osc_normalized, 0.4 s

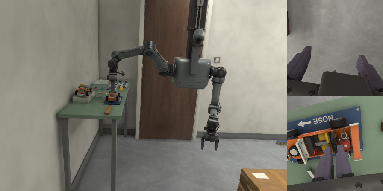R 240 -688 966, 0 0 -100, 100 4 0, 12. L 450 108 583, 0 0 -100, 0 -100 0, 94. Base. Camera 1813 -384 1325, -97 -3 -25, -4 100 5

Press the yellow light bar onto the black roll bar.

[-0.264, -0.191, 0.133, -0.003, 0.000, -0.651, -0.10, 0.000, 0.000, 0.000, 0.000, 0.000, 0.000, -1.00, 0.000, 0.000, 0.000]
